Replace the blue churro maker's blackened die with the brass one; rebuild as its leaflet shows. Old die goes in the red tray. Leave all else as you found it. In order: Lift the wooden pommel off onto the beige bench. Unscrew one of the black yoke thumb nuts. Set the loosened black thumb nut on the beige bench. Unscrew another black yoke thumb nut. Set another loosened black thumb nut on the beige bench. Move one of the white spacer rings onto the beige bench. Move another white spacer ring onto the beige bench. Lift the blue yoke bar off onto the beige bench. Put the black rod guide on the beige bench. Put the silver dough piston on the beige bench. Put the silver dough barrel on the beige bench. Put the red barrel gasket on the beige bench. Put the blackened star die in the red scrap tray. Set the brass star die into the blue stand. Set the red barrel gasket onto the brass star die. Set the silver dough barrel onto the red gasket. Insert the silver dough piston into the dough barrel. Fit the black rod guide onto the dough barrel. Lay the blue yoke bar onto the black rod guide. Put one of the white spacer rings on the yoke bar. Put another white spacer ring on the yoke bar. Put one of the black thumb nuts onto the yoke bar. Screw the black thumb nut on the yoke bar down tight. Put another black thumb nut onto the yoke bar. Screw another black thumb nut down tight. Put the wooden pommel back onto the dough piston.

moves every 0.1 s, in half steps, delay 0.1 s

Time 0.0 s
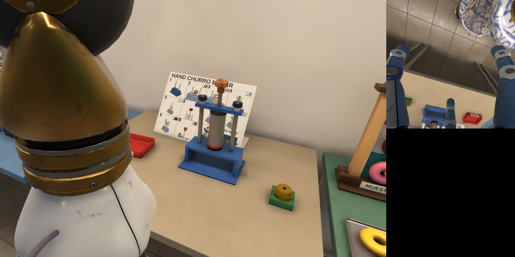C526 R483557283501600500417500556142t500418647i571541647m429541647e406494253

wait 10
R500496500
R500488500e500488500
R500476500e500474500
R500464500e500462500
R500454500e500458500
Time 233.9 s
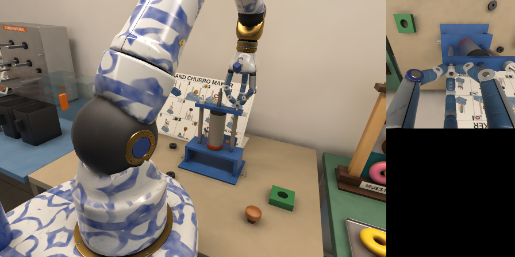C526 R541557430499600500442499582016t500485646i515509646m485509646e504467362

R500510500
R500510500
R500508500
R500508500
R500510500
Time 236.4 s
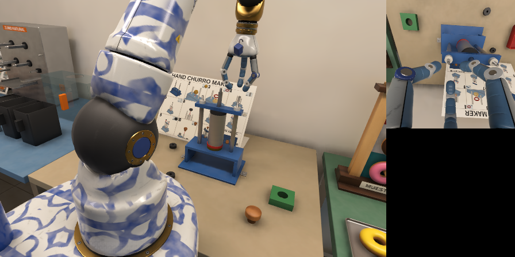C526 R537543429500600501435499576038t500473647i524514647m476514646e500463357

R388504468500452500500
R384534467500454502500
R392560471498456502500
R405580473498462502500
R419596476500466502500
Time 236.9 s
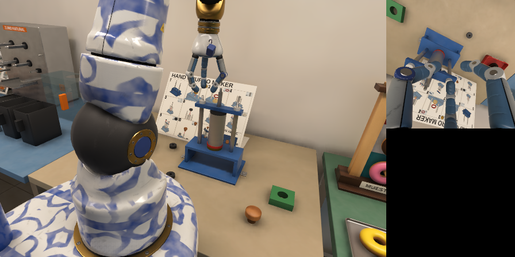C526 R509547421501600500410500544039t500472647i524514647m476514646e488456347

R432608481500472500500
R446616485500476500500
R458620488500480502500
R467622490502482502500
R477626491502486500500
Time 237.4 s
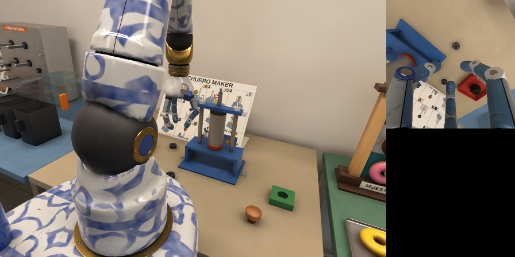C526 R491576417500600500402500519039t500472647i524514647m476514646e489459356

R485620495502490500500
R492604498502492500500
R496584499502494498500
R500560500
R502534500
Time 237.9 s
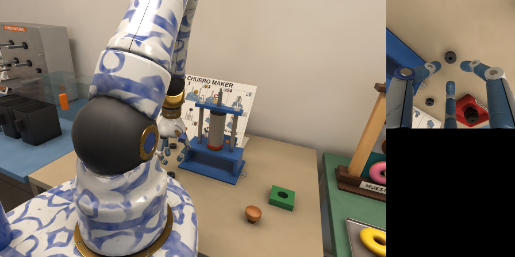C526 R487606415500600500400500509039t500472647i524514647m476514646e492472376

R502514500500500500500
hold
hold
hold
R500522498
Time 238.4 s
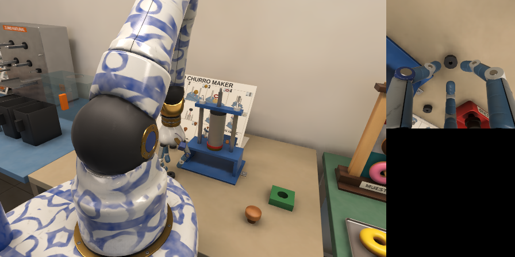C526 R487611416500600500400500509039t500472647i524514647m476514646e492475379

R500546498t500503500i497499500m502499500
R500550500t500505500i495497500m503498500
R502540502t500505500m503498500
R500522500t500505500i496497500m503498500
Rt500505500i495497500m504498500
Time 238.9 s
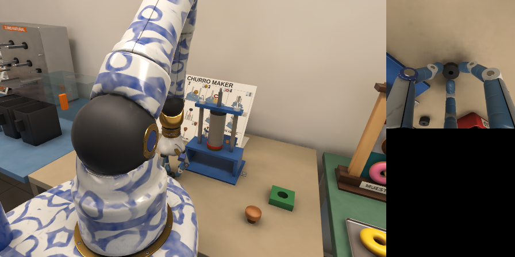C526 R487621416500600500400500509031t500477647i520512647m479512646e491482386

Rt500505500
R500500500t500501499i499499499m501500500
Rt500505498i494496497m506497498
Rt500509496i489493494m511493495
R500496500t500511495i486492493m514492493
